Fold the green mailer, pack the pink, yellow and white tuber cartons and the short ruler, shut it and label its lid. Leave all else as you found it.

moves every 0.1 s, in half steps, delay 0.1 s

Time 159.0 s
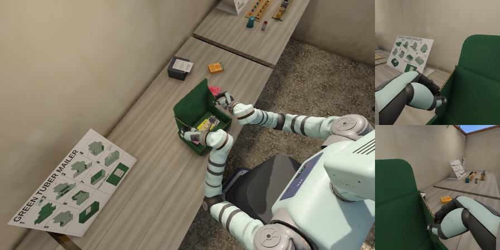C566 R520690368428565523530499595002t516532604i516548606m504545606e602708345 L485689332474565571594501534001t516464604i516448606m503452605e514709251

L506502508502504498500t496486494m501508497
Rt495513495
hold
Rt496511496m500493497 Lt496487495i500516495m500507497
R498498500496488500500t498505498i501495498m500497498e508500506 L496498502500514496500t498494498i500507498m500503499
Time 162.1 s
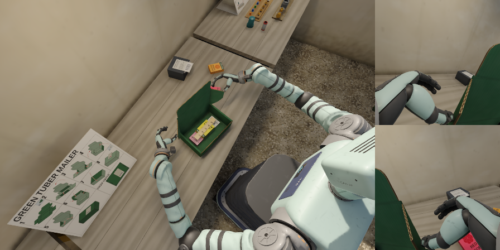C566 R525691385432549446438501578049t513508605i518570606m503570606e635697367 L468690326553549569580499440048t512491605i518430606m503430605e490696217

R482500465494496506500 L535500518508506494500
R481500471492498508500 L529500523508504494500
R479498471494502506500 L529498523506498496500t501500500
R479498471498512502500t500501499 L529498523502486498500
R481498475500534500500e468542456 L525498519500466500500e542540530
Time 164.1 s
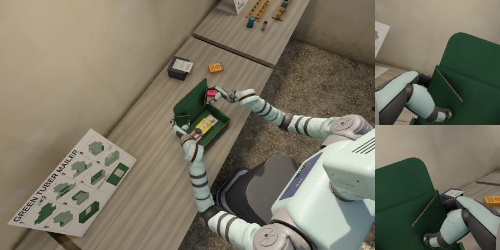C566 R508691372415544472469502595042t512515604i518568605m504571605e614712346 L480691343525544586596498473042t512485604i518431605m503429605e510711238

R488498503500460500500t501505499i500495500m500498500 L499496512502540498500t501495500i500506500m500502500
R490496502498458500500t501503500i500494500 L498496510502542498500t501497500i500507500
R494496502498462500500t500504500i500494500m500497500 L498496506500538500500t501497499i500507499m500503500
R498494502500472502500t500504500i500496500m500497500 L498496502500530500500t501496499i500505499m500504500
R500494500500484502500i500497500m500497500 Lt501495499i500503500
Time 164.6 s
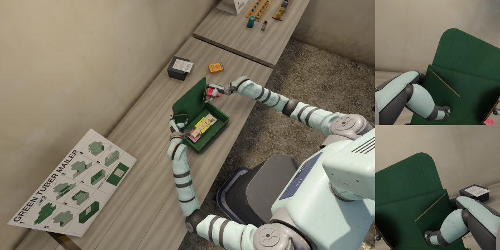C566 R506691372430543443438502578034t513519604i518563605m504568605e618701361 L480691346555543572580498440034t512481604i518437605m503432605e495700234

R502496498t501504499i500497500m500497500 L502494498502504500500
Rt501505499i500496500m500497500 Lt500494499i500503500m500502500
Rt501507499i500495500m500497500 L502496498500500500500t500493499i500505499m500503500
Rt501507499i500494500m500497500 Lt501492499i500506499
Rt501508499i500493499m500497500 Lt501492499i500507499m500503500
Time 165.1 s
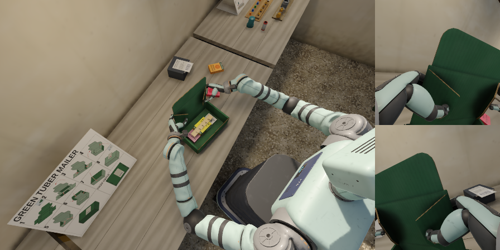C566 R506691372432542440434502576027t512523604i518561605m504564605e618699362 L480691346558543569577498437027t512477603i518439605m503436605e494698234

Rt501509498i500492498m500496499 Lt501491498i500508499m500503499
Rt501510498i499491498m500496499 Lt501491498i500508499m500504499
Rt501510497i499492498m500496499 Lt501491497i500508498m500504499
Rt501509497i499492498 Lt500491498i500508498m500504500
R504494498t501508498i500492498m500497500 L504494498t500492498i500507498m500503500
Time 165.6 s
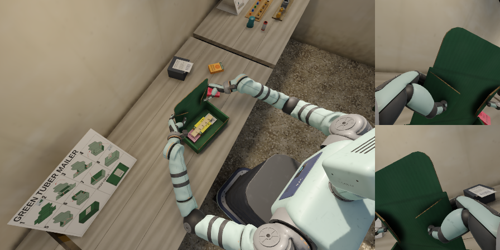C566 R505691372432542440435502576013t513530602i517554604m504558604e618700362 L480691346558543570577498437014t513470602i518445604m503441604e494698234

Rm500497500 L504494496i499507499m500503500
R504496498i500493499 Lt500494498i499507498m500503499
Rt500506498i500494498m500497499 Lt500494498
Rt500507498i500493498 Lt500494498i500506498m500502500
Ri500494498m500498500
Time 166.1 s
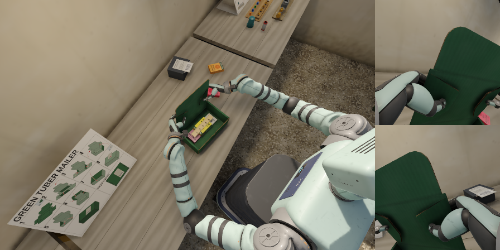C566 R506691372432542440435502576007t513533602i518551604m504554603e618700362 L481690346558543570577498437006t513467602i517449604m503445603e494698233

Rt500503499i500497499m500500501 Lt500498499i500502499
Rt500499500i500501500m500501501 Lt500501500i499500500m500499500
Rt500498500m500503500 Li500499500m500498500
Rt500498500i500502500m500503500 Lt500502500i500498500m500497500
Rt500498500i500502500m500504500 Lt500502500i500498500m500496500
Rt501497500i500503500m500504500 Lt500503500i500497500m500495500
Rt500485501i499511500m500510500 Lt501516502i500489501m500489501
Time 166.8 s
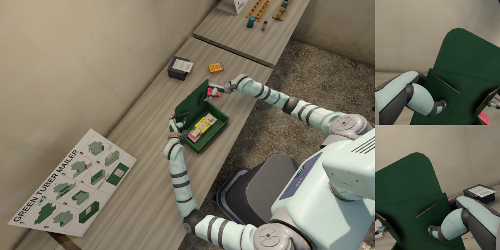C566 R506691372432542440435502576013t513530603i518554605m504557604e618700363 L481690345558543570577498437013t512470602i517445604m503443604e493698233

Rt500479501i499515500m500511501 Lt501526501i501480500m500484501
Rt500478500i499515500m500507501 Lt502533500i501475499m500483501
Rt501483500i500505501 Lt502529498i500487500m500489501
Rt501489499i501499500 Lt502520497i500497500m500496500
Lt501509498
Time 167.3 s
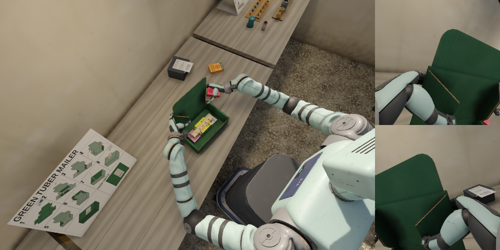C566 R506690372432542440435502576050t513506604i517571605m504568605e618699363 L481690345558543570577498437067t513502604i518421604m503424605e493698233

Rt500499500 Lt501497501
Rt500502501 Lt500492502
Rt500505501 Lt499490501
Rt500503501 Lt499490501
Rt500514500i499491499m500495499 Lt499494501i500504500m500501500
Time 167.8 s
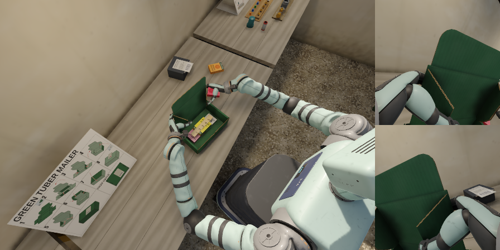C566 R506690372432542440434502576053t513502604i518568605m504568605e618699363 L481690345558543570577498437068t514505603i518423605m503424605e493698233

Rt501527497i499483497m500491498 Lt499492502i500506501m500503500
Rt502532495i499480496m500490498 Li500506501
Rt501518497i500489498m500495499 Lt500494501i500503500m500501500
Rt500507499i500490499m500492500 Lt500496501i500501500
Rt499497501i500494500 Lt500497500i500499500m500499500
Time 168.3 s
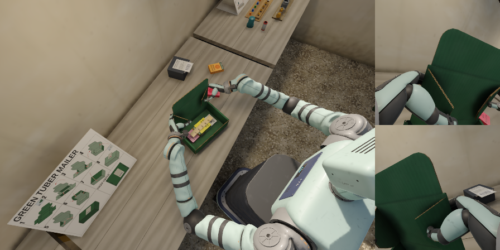C566 R506691372432542440434502576015t514528602i517553603m504558603e618699363 L481690346558543569577498437061t513501604i518428605m503426605e493698233

Rt499495502i500496501m500495501
Rt499496501m500497501 Lt500497500i500499500m500499500
Lt501498501
Rt499499500m500498500
hold
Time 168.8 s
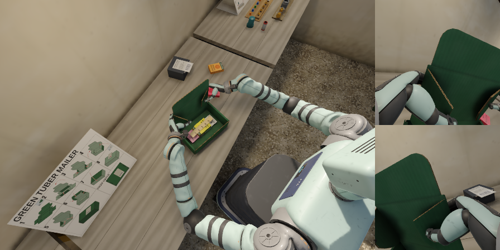C566 R506690372432542440435502576017t513523604i517551605m504552605e618699363 L481690346558543570577498437063t513502604i518426605m503425605e493698233

Rt499499500i500499500m500499500 Lt501494501i500502500
Lt501490501i500504500m500502500
Lt501485501i499507500m500503500
R506496500502502500500 L500496494500498502500
R510496505504504502500 L496496490502494504500t501491500i500504500m500501500
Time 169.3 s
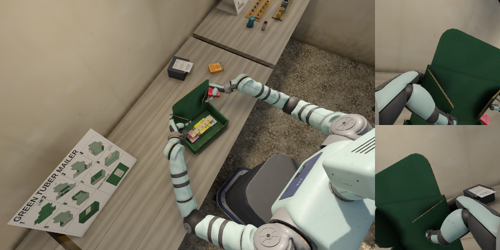C566 R506690372432542440435502576018t512521604i517551605m504552605e618699363 L481690345558543570577498437059t514500605i518428605m503426605e493698233

R514496509506506504500 L491494486504494506500t501495500i500500501m500499500
R516494509506508504500t501501500 L491494484504494506500t500497500i500498500m500498500
R519494511504506502500 L489494481500494506500t500498500
R521492515504502500500i500499500 L487492479t499498500i500499500
R523490517502500498500t500497500i500502500m500502500 L483492477498500502500m500499500
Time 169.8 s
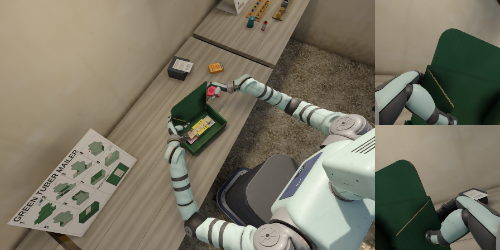C566 R509690375428544446439497579019t512520604i517551605m504552605e622701362 L478690342552544573581502441061t514501604i517428605m503426605e494700230

R525490517502500498500t500500501i500508500m500507500 L483490475498500502500t499498500i501499500m500499500
R525492517502500498500t500494500i500513500m500513500 L483490473498500504500
R525492517502500498500t500492500i500514500m500514500 L485490473498500504500m500499500
R531490522504500496500 L480488469496500504500t499498500
R541486528506500494500 L474486459494500504500
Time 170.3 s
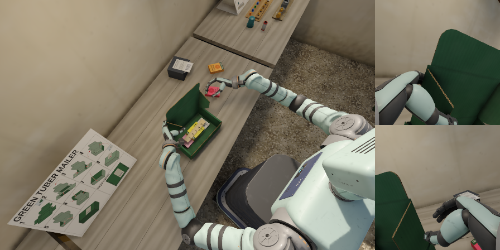C566 R516689380429546447439497579034t512516604i517562605m504563605e627698365 L473689336551546573581503441063t514502604i518426605m503425605e492697224

R551460525517500487500 L482492459499510514500
R555428517535500478500 L498502466507526528500
R538406504545498474500 L509510470512536535500
R512396493545498472500 L509512472514538535500
R479400483541500476500 L507512472514538535500
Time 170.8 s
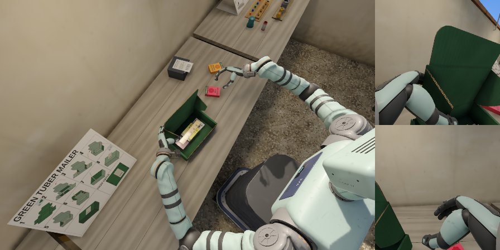C566 R528676386438567460438488577044t512511604i517567605m504568605e635684375 L470689326553554565568519429064t514502604i518425605m503424605e490695216

R453408472535500480500 L509512472514536537500t498498501
R438416463531500482500 L509514470514536537500t497496501i500506501m500502500
R432422457529500483500 L511514469512538535500t496493501i500509501
R429440447523498487500 L513512471512538537500t496486501i500512501m500504500
R429464433520498491500 L513510471514538537500t496479501i500517500m500505500
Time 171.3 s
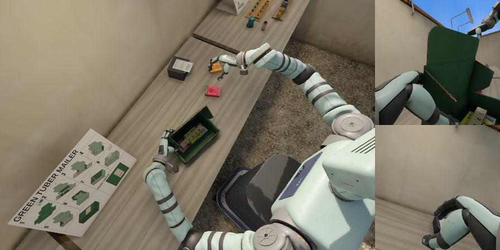C566 R515653380454588487434476571044t512511604i517567605m504568605e614660381 L472694318554565554529546416070t516505604i518421605m503424605e492698216

R428486425516500493500 L515512473512538535500t500479500i500515500m500506500
R428498421510500496500 L515514473512538535500t501490500i500507500m500503500
R428504421508500496500 L515516475512538535500t501494499i500508499m500507499
R430506423510500496500 L517516477512538535500t500499499m500507499
R451504444508500498500 L521518479512538535500t499499499m500507500
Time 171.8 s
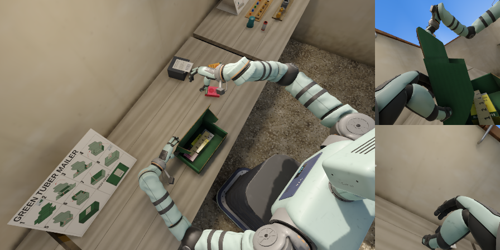C566 R495649360461592498432472567044t512511604i517567605m504568605e589651372 L475698310547576545481558421039t514484605i517434605m503430605e492697218

R483500475 L525524483512536535500t499500500i500504500
L538534504509528528500t499508500i500495501m500496501
L550548530505518518500t499505500i501492501m500496500
L540538530t500509500i501485500m500491500
L519512513500502502500t500510500i501484499m500490500
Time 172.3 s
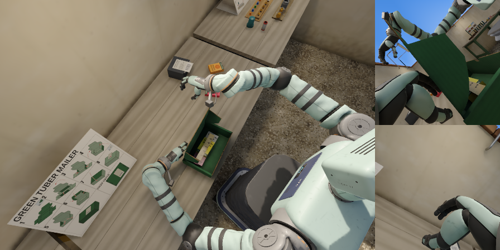C566 R488650353462592502431471566044t512511604i517567605m504568605e582649367 L483708310537583541445555437041t513488604i517435605m503434605e494700222

Lt500508500
L502496498
Li500497500
R504494490500498502500 L490494498i500499500
R501490474 L472492493
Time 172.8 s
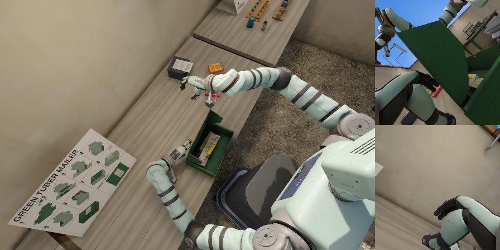C566 R488650353462592502431471566044t512511604i517567605m504568605e582649367 L485710311537584541444555438062t513497604i518420605m503424605e495701223

R498486464502496502500 L460488466i500503500
R496486460502496502500 L455482432i500503501
R496486460502496504500 L458480414498500502500i500503501e488482451
R498486460502496504500 L463478408
R498486464502496502500 L494478412490498506500i500501500
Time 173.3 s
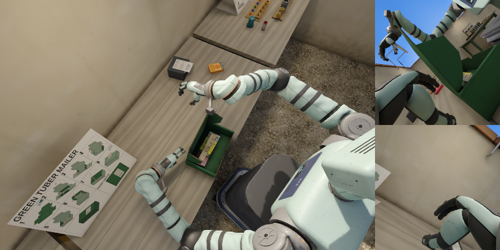C566 R487647344460592502430468564044t512511604i517567605m504568605e579648364 L474707299536584541444554438061t513498604i518422605m503424605e491696216

R498486464502496502500 L534478420481494515500
R500486464502496504500 L565478431475492519500
R500486464502496504500 L583480442473492519500
R498486464502496504500 L596484463471492519500e515480439
R498488464502496502500 L603486483473492519500e504480466
